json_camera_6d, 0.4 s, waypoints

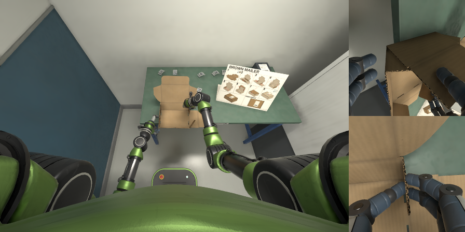R 119 -71 991, 9 14 99, 100 -1 -9, 0, tips 0 -8 143, 12 6 145, -12 5 145. L -123 56 909, 28 -15 95, 5 -98 -18, 84, tips 0 51 145, 12 -50 147, -12 -50 147. Base. Head 0 62. Camera 913, 0 -47 -88
{"right": {"position": [0.119, -0.071, 0.991], "rotation": [0.003, -0.990, 0.143, 0.996, -0.010, -0.093], "gripper": 0.000, "thumb": [0.000, -0.008, 0.143], "index": [0.012, 0.006, 0.145], "middle": [-0.012, 0.005, 0.145]}, "left": {"position": [-0.123, 0.056, 0.909], "rotation": [-0.958, -0.099, 0.270, 0.052, -0.983, -0.176], "gripper": 0.084, "thumb": [0.000, 0.051, 0.145], "index": [0.012, -0.050, 0.147], "middle": [-0.012, -0.050, 0.147]}, "base": [0.000, 0.000, 0.000], "head": [0.001, 1.082]}

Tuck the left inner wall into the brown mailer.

{"right": {"position": [0.119, -0.057, 0.997], "rotation": [-0.006, -0.991, 0.131, 0.996, -0.018, -0.089], "gripper": 0.000, "thumb": [0.000, 0.017, 0.128], "index": [0.012, -0.015, 0.134], "middle": [-0.012, -0.016, 0.134]}, "left": {"position": [-0.122, 0.055, 0.909], "rotation": [-0.958, -0.101, 0.269, 0.052, -0.982, -0.184], "gripper": 0.047, "thumb": [0.000, 0.026, 0.143], "index": [0.012, -0.032, 0.146], "middle": [-0.012, -0.031, 0.146]}, "base": [0.000, 0.000, 0.000], "head": [0.000, 1.082]}
